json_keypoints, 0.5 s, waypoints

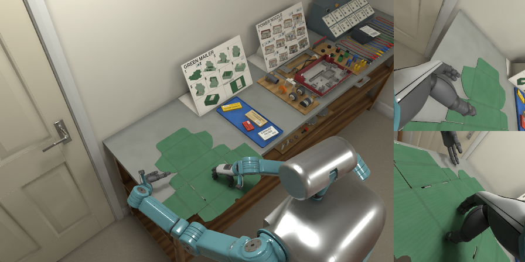R 473 -17 19, 2 0 -100, 96 27 2, 61, tips 15 9 124, 21 85 126, 4 85 126. L 666 186 58, 1 -97 -26, -72 -19 67, 85, tips 15 3 125, 21 -97 126, 4 -97 125. Base. Camera -58 605 1336, 49 -42 -76, -66 -76 0
{"right": {"points": [471.0, -17.1, 139.0, 433.7, -27.8, 18.4, 511.9, -5.8, 19.6], "thumb": [15.2, 8.7, 124.4], "index": [20.9, 85.0, 125.6], "middle": [4.3, 84.8, 125.5]}, "left": {"points": [665.1, 301.5, 89.2, 628.4, 175.8, 93.1, 704.2, 195.4, 23.2], "thumb": [15.4, 3.2, 124.7], "index": [21.1, -97.0, 125.6], "middle": [4.1, -96.5, 125.5]}, "base": [0.0, 0.0, 0.000]}

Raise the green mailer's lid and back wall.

{"right": {"points": [442.0, -16.5, 127.9, 431.7, -27.5, 2.1, 508.0, -5.4, 20.3], "thumb": [15.3, 8.6, 124.5], "index": [20.8, 84.7, 125.6], "middle": [4.3, 85.0, 125.5]}, "left": {"points": [666.7, 281.5, 86.5, 631.1, 155.5, 91.4, 706.4, 175.3, 20.8], "thumb": [15.5, 3.4, 124.7], "index": [21.1, -96.8, 125.6], "middle": [4.1, -96.7, 125.5]}, "base": [0.2, 0.0, 0.000]}
